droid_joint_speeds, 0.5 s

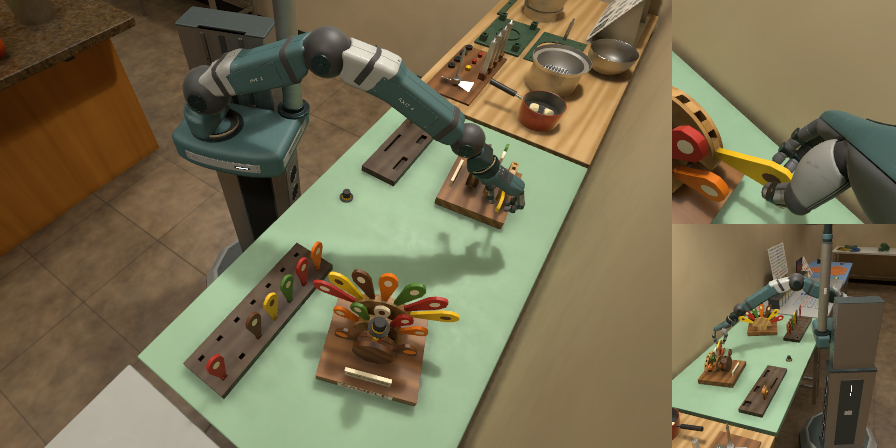R joints -90 58 64 17 14, 39 763 131, -14 10 -99, 19 98 7, 23, tips 16 28 124, 22 66 125, 3 67 125. Torso joints 728. Base. Camera 801 528 920, -58 -16 -80, -27 96 1

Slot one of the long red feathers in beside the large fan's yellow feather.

[0.06, -0.24, 0.17, 0.06, -0.07, 0.75, 0.000, 0.000, 0.000, -0.002, -0.003, 0.001, 0.001, -0.002, 0.001, 0.000, 0.000, 0.000, 0.000]
